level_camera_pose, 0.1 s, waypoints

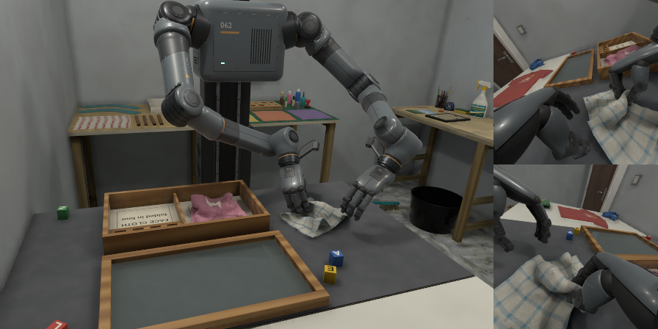R 196 512 994, 36 93 -8, -23 1 -97, 0, tips 17 34 124, 24 51 125, 6 51 125, -13 48 121. L 319 469 930, -23 96 15, 67 4 74, 51, tips 17 -13 123, 27 -81 125, 6 -81 125, -16 -81 121. Base. Camera 541, 1 36 93, 100 -4 0
R549628499536593492477501403000t500500500i500500500m500500500r500500500 L580617482477596515567504574051t500500500i500500500m500500500r500500500 B500500500

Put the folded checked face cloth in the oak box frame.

R549628498535593492477501403000t503528489i499482492m500491495 L578617483476596515567505574071t500512500i501489500m500489500r499489500
